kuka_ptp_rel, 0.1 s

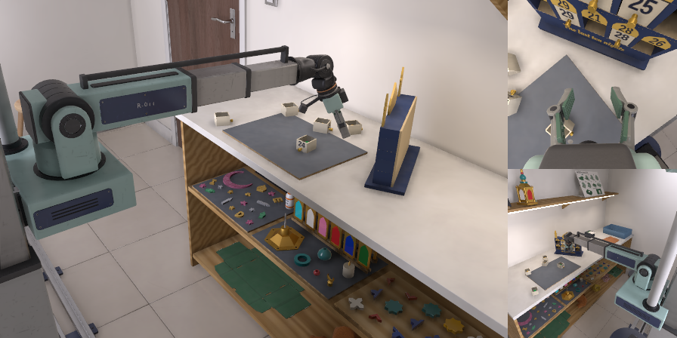R joints 2 88 147 148 -15 -67 38, 881 -83 127, 34 -25 -91, -59 -81 0, 62. Torso joints 692. Base. Camera -218 -1088 801, 52 70 -49, 81 -59 1

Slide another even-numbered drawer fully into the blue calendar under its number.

PTP_REL {A1 -0.46, A2 -0.44, A3 -4.4, A4 -4.4, A5 1.54, A6 1.21, A7 -4.07}
GRIP(63.7)
